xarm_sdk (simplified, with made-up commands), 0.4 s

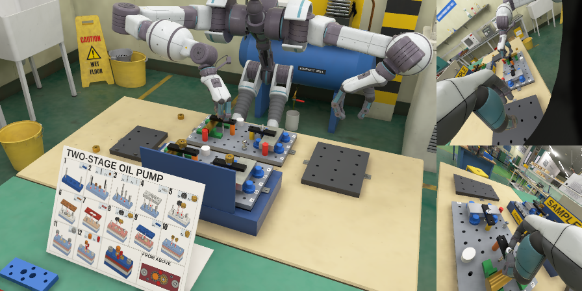R 713 38 85, 2 4 -100, 77 64 5, 6, tips 24 39 133, 27 73 136, 9 56 79. L 716 501 197, -1 1 -100, -17 99 1, 40, tips 21 -28 153, 33 -88 155, 9 -88 155. Base. Camera 2013 506 877, -78 -29 -55, -35 94 -1
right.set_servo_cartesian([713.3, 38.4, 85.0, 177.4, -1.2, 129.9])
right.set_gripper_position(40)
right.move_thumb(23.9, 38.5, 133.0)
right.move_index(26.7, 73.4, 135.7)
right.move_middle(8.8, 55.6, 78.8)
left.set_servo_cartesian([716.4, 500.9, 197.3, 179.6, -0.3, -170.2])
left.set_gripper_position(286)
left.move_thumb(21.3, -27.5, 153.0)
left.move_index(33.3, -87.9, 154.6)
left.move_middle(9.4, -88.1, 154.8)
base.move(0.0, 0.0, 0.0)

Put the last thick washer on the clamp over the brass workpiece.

right.set_servo_cartesian([713.4, 38.3, 85.1, 177.4, -1.2, 129.9])
right.set_gripper_position(62)
right.move_thumb(24.2, 36.9, 133.0)
right.move_index(26.8, 74.5, 135.7)
right.move_middle(8.9, 55.7, 78.8)
left.set_servo_cartesian([716.7, 500.9, 197.1, 179.6, -0.3, -170.2])
left.set_gripper_position(287)
left.move_thumb(21.5, -27.2, 153.1)
left.move_index(33.3, -87.8, 154.6)
left.move_middle(9.4, -88.1, 154.9)
base.move(0.1, 0.1, 0.0)
